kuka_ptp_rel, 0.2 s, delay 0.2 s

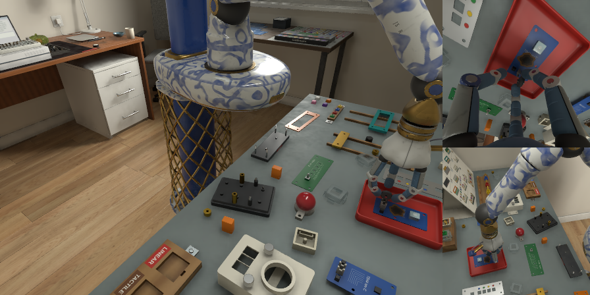R joints 8 58 16 86 -22 39 88, 582 21 49, -1 0 -100, 34 -94 0, 29, tips 0 -27 146, 17 10 149, -18 9 149. Torso joints 584. Base. Camera 709 -555 480, -65 52 -56, 63 78 -2

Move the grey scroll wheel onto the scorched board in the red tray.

PTP_REL {A1 -0.19, A2 0.93, A3 -0.22, A4 -0.64, A5 -0.02, A6 -0.32, A7 -0.06}
GRIP(25.3)
